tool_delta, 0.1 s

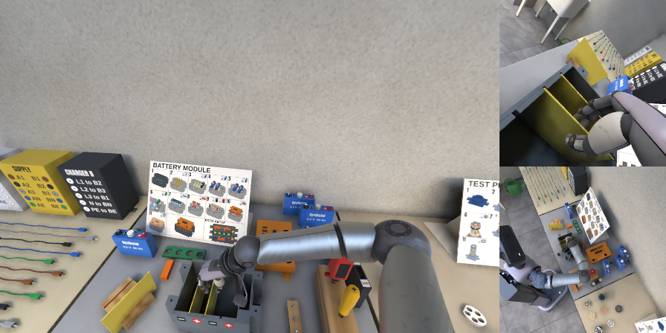R -105 581 289, -3 100 0, -99 -3 17, 17, tips 12 25 105, 20 54 106, 6 54 105, -8 34 56. Base. Head -18 32. Camera 669, 0 53 85, 100 0 0

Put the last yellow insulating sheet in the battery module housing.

R500500495500500500501t500500500i500500500m501501500r500500500 B500500500
